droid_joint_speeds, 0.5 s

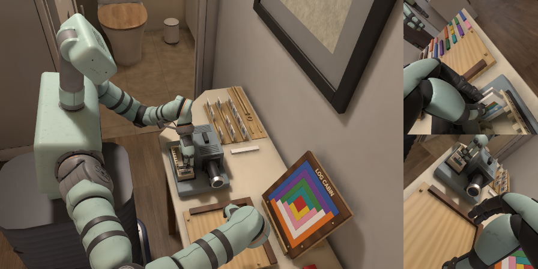R joints 48 99 -38 105 155 -77 -45, 442 -350 172, 0 0 -100, 18 98 0, 68, tips 13 -1 104, 18 80 105, 4 79 105. L joints 46 13 -29 117 93 -116 25, 391 -40 99, -5 -7 -100, -12 99 -6, 3, tips 12 -29 105, 18 -44 106, 4 -46 106. Torso joints 177. Base. Camera 206 -782 1013, 22 67 -71, 96 -26 5

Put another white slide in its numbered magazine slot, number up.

[0.00, 0.00, 0.00, 0.00, 0.00, 0.00, 0.00, 0.15, 0.000, 0.000, 0.000, 0.000, 0.000, 0.000, 0.000, 0.000, 0.000, 0.21, 0.14, 0.05, 0.10, 0.08, -0.06, 0.45, 0.71, 0.001, 0.013, 0.000, 0.000, -0.026, -0.002, 0.000, -0.020, 0.000, 0.001, 0.000, 0.000, 0.000]
